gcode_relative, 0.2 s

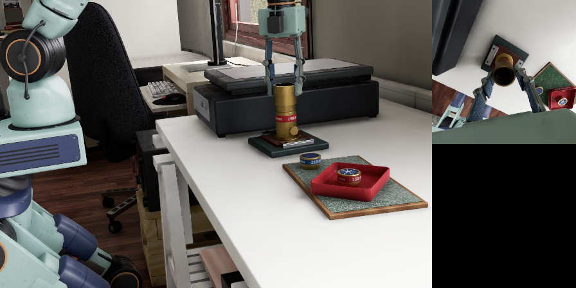R 582 -33 891, 0 0 -100, 69 -73 0, 53. Base. Camera 39 -1205 1110, 28 92 -26, 95 -31 -7

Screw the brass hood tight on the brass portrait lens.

G91 G1 X0.5 Y0.0 Z0.0 A0.0 B0.0 C-24.0 S45.4
